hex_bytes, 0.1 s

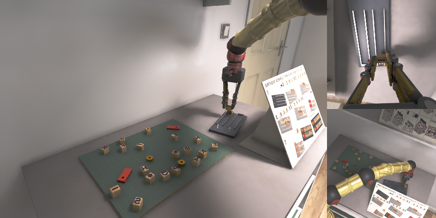R 321 370 890, 0 100 0, -83 0 56, 23. Base. Camera 445, 0 40 91, 100 1 0

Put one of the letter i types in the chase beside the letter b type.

800800800800800800D9C800800800
